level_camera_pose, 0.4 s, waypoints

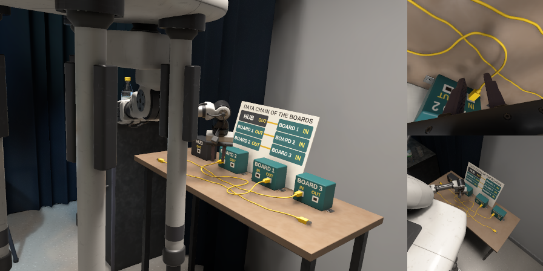R 90 428 1424, 1 97 26, -100 0 4, 31. Camera 499, 2 23 97, 100 -7 0
R523607606501597526400500504031

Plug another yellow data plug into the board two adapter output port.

R499608634492597525405500469031
